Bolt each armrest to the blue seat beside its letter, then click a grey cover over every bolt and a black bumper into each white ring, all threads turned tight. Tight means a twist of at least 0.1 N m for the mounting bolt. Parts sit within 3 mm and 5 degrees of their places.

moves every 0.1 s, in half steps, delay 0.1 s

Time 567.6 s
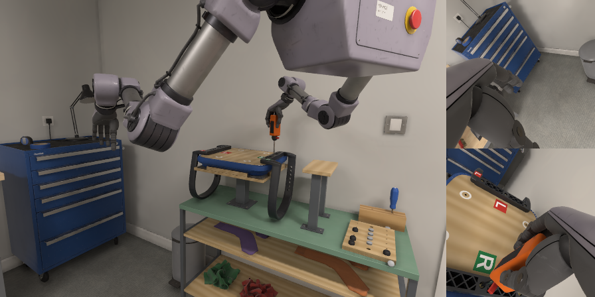C509 R566520569501600502432500574034t522522624i523573626m505571625r487567621l468566609e603503481 L401533466500600500547500412096t515512623i526395624m505394625r484394622l460398603e461509385

R501512496500502500500
hold
hold
R501512498
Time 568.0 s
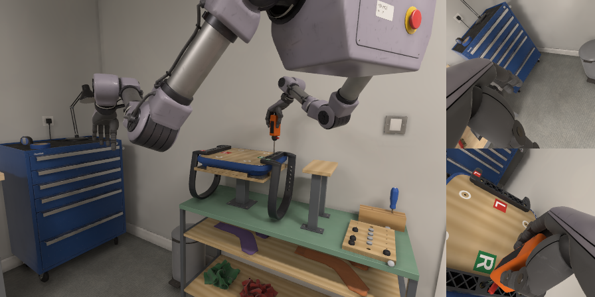C509 R566520569501600501433500574035t522522624i523573626m505571625r487567621l468566609e603503480 L401533466500600500547500412096t515512623i526395624m505394625r484394622l460398603e461509385

hold
hold
R501512496
hold
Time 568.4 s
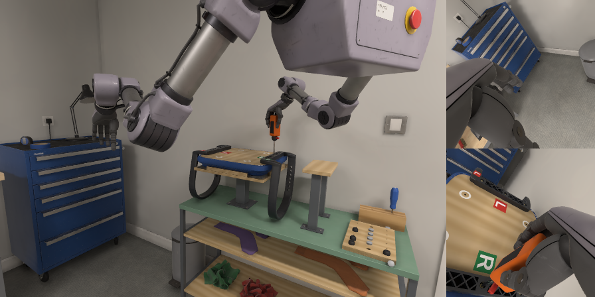C509 R566520569501600501433500574035t522522624i523573626m505571625r487568621l468566609e603503480 L401533466500600500547500412096t515512623i526395624m505394625r484394622l460398603e461509385

R501512498
R501512498500502500500
hold
hold
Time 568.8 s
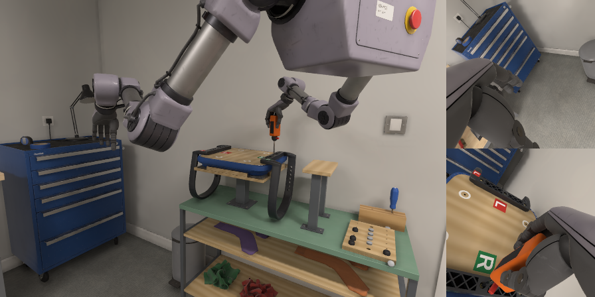C509 R566521569501600501433500575035t522522624i523573626m505571625r487568621l468566609e603503480 L401533466500600500547500412096t515512623i526395624m505394625r484394622l460398603e461509385

hold
hold
R501512498
hold
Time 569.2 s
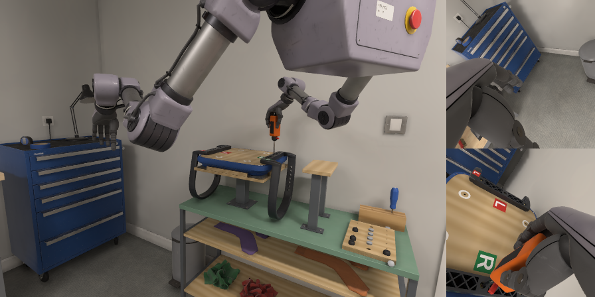C509 R566521569501600501434500575035t522522624i523573626m505571625r487568621l468566609e602503480 L401533466500600500547500412096t515512623i526395624m505394625r484394622l460398603e461509385

hold
R503512497500502500500
hold
hold
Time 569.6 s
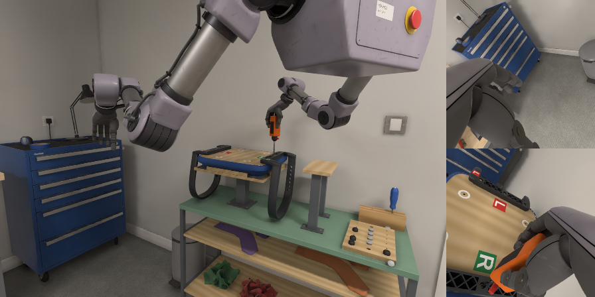C509 R566521569501600501434500575035t522522624i523573626m505571625r487568621l468566609e603504480 L401533466500600500547500412096t515512623i526395624m505394625r484394622l460398603e461509385

R501512498t500545479
hold
hold
R501512496
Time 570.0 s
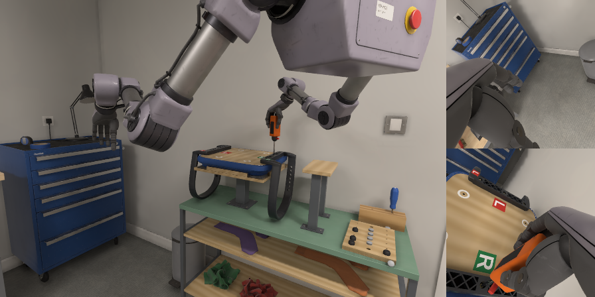C509 R566521569501600501434500575035t522522624i523573626m505571625r487568621l468566609e603504480 L401533466500600500547500412096t515512623i526395624m505394625r484394622l460398603e461509385

hold
hold
R501512498500502500500
hold
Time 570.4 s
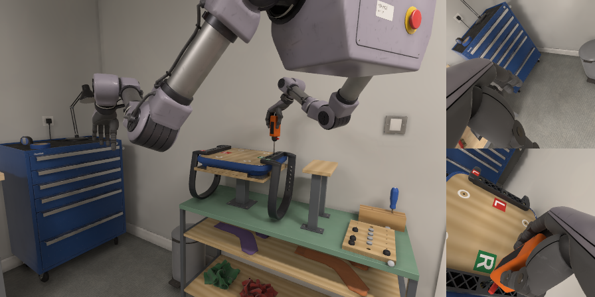C509 R566521569501600501434500576035t522522624i523573626m505571625r487568621l468566609e603504480 L401533466500600500547500412096t515512623i526395624m505394625r484394622l460398603e461509385

hold
R501512496
hold
hold
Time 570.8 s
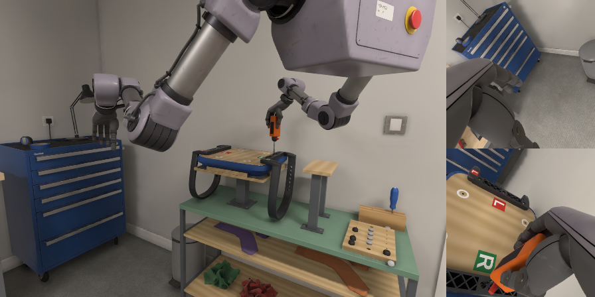C509 R566521569501600501435500576035t522522624i523573626m505571625r487568621l468566609e602504480 L401533466500600500547500412096t515512623i526395624m505394625r484394622l460398603e461509385

R501512498
hold
hold
R501512496500502500500
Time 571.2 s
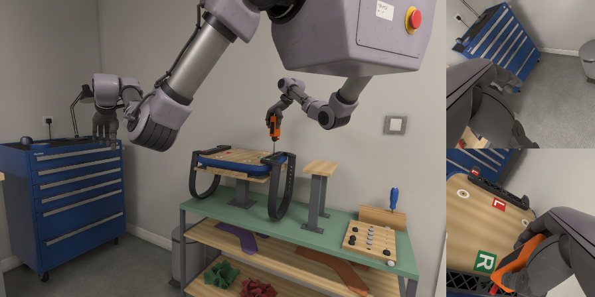C509 R566521569501600501434500575035t518521624i523571625m505571625r487570622l468566609e602504480 L401533466500600500547500412096t515512623i526395624m505394625r484394622l460398603e461509385

Rt505547479i498473491m500487495r500492498
R500498500500500500500
Rt512549478i498477492r501490497
Rt516550478i498479493r501489497
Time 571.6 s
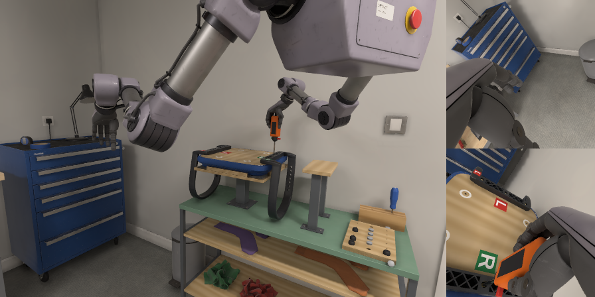C509 R566521569501600501433500574036t509519624i522568625m505571625r487574622l468566609e603503480 L401533466500600500547500412096t515512623i526395624m505394625r484394622l460398603e461509385

Rt518550477
Rt519550477r500490497
R499500502500504500500
R500500500500490500500t519551476r500490497
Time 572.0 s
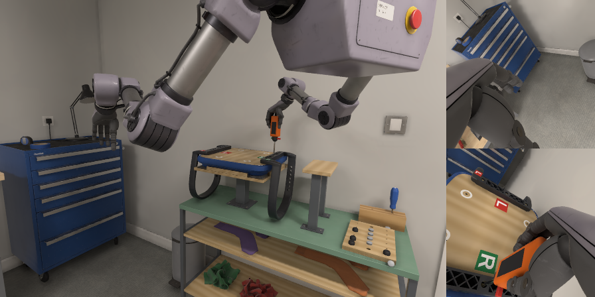C509 R566521569501600501432500574036t512519624i522568625m505571625r487573622l468566609e603503480 L401533466500600500547500412096t515512623i526395624m505394625r484394622l460398603e461509385

R500500500502476501500
R501500498502468501500
R501500498500466500500t514550476i498475491r500493498
R501500498500466500500
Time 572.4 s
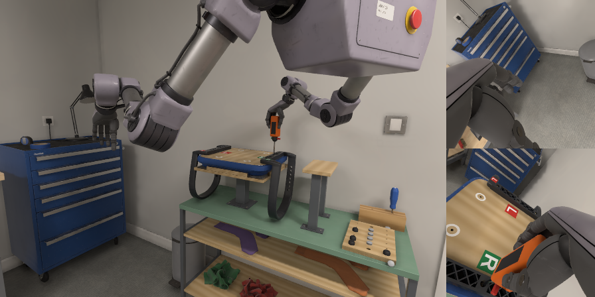C509 R567521569501600501417500555035t522521624i523572626m505571625r487570621l468566609e606500484 L401533466500600500547500412096t515512623i526395624m505394625r484394622l460398603e461509385

R501500498500468500500t508547477i498471490r500494499
R501496498500478500500t505546478r500495499
R500490500t502545479i497469489r500497499
R500472500t500545479r500497500
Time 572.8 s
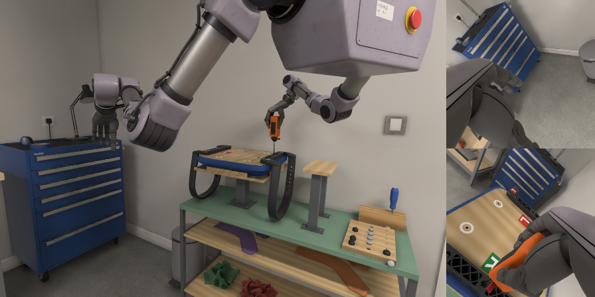C509 R567521568501600501408500540034t528523624i523573626m505570625r488566620l468566609e607497486 L401533466500600500547500412096t515512623i526395624m505394625r484394622l460398603e461509385

R500454500
R500452504500496500500t494545479i498470490
R502476501498488499500r500497500
R500482500498478499500
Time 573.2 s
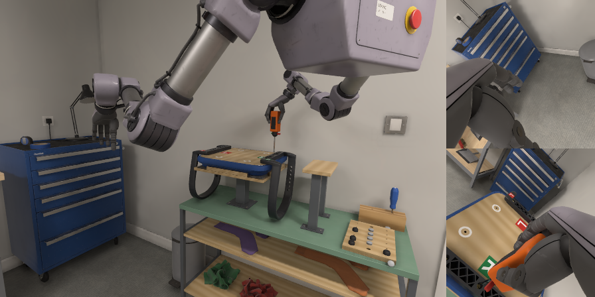C509 R567514569501600501407500537034t525523624i523573626m505570625r488566621l468566609e606495489 L401533466500600500547500412096t515512623i526395624m505394625r484394622l460398603e461509385

R500476500498470499500
R503462503500466500500m500487495r501493498
R510454508501468503500
R518460524501492503500
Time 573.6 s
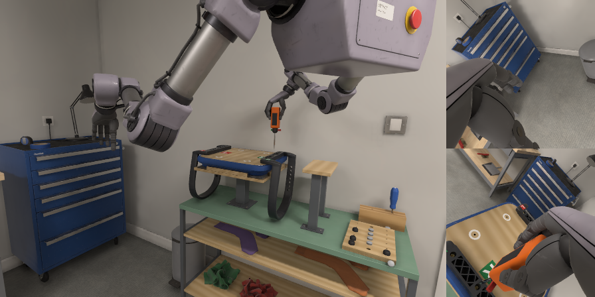C509 R568507569500600501401500515034t524523624i523573626m505571625r487567621l468566609e606487494 L401533466500600500547500412096t515512623i526395624m505394625r484394622l460398603e461509385

R526472544500520500500t500545478
R527486547498536499500
R523496541500540500500
R517506534501540498500
